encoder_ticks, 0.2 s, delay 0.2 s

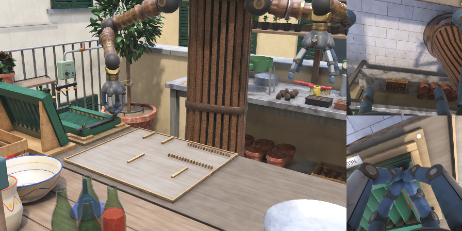R joints 105 73 -129 129 51 -73 24, 338 -450 95, 0 0 -100, 98 20 0, 4, tips 0 -16 176, 10 -3 173, 1 8 172, -12 -1 175. L joints 105 81 -84 130 87 -101 154, 395 550 404, 0 0 -100, 63 -77 0, 195, tips 0 110 179, 110 0 179, 0 -110 179, -110 0 179. Torso joints 559. Base. Camera 2085 582 728, -89 -35 -31, -37 93 1
3240,2878,581,3514,2628,1216,2325,4,0,-16,176,10,-3,173,1,8,172,-12,-1,175,3238,2973,1098,3526,3042,902,3800,195,0,110,179,110,0,179,0,-110,179,-110,0,179,559,0,0,2048

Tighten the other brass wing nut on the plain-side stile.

3264,2843,585,3505,2611,1192,2813,0,0,-11,174,6,0,172,0,6,172,-7,0,171,3237,2974,1097,3526,3042,902,3800,195,0,110,179,110,0,179,0,-110,179,-110,0,179,559,0,0,2047
